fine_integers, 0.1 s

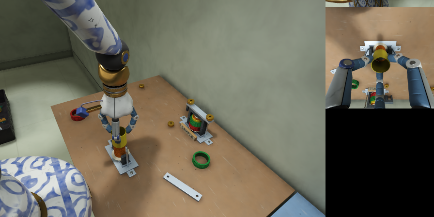R 360 132 968, -2 0 -100, 49 87 -1, 39, tips 0 -26 146, 25 15 146, -24 14 146. Base. Camera 207 -292 1430, 45 63 -64, 84 -54 6
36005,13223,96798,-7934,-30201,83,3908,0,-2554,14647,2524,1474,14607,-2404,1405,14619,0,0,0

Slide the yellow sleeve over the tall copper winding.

36021,13231,96536,-7936,-30226,49,2408,0,-1666,14322,1487,833,14199,-1295,766,14193,-14,7,2
